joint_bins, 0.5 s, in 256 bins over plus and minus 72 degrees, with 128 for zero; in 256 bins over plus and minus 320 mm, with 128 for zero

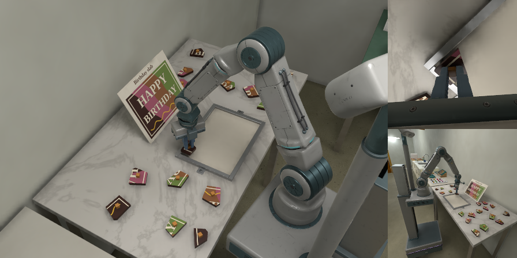R joints 9 29 12 120 -10 33 37, 492 2 50, 0 0 -100, -47 -88 0, 12. Torso joints 541. Base. Camera -106 705 1124, 43 -53 -73, -78 -63 0

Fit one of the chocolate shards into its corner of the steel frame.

129 132 129 128 125 125 131 25 128 128 128 128
